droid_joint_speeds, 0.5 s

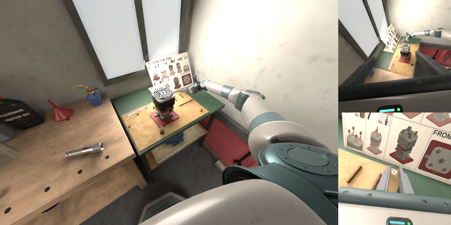R joints 59 50 -71 52 -58 28 -55, 851 -488 32, 75 33 -57, 41 -91 0, 23. L joints 100 53 -32 113 -69 88 18, 488 202 650, 47 -71 -53, -84 -55 -1, 128. Torso joints 717. Base. Head -24 47. Camera 128 -34 642, 62 -28 -73, -41 -91 0

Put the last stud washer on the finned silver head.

[-0.02, -0.04, 0.04, -0.07, 0.02, 0.02, -0.07, 0.82, 0.00, 0.00, 0.00, 0.00, 0.00, 0.00, 0.00, 0.00, 0.000, 0.000, 0.000, 0.000, 0.00, 0.00]
